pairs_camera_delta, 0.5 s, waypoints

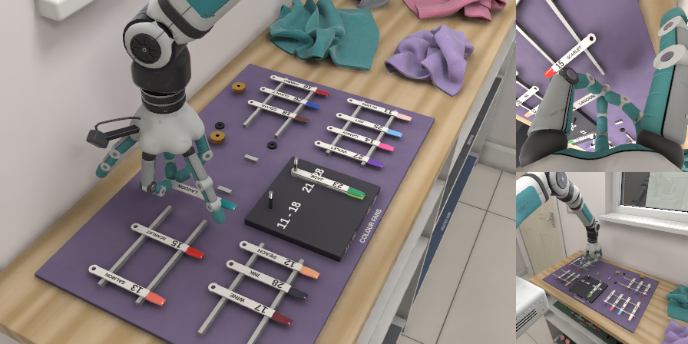R -132 17 949, -2 76 65, 45 -57 68, 11, tips 0 -13 133, 104 -34 136, 7 10 133, -8 11 132, -102 -33 139. Base. Camera 713, 1 -74 -67

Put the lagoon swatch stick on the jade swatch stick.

position x=+114 y=-31 z=+22 rotation rx=-2.4 ry=+0.1 rz=+1.1 grip=-4 thumb thumb_x=+0 thumb_y=+2 thumb_z=-3 index index_x=-3 index_y=+1 index_z=+2 middle middle_x=+0 middle_y=-2 middle_z=-1 ring ring_x=+0 ring_y=-1 ring_z=-1 little little_x=+0 little_y=-1 little_z=-1 | base forward=+0 left=+0 turn_left=+0.0
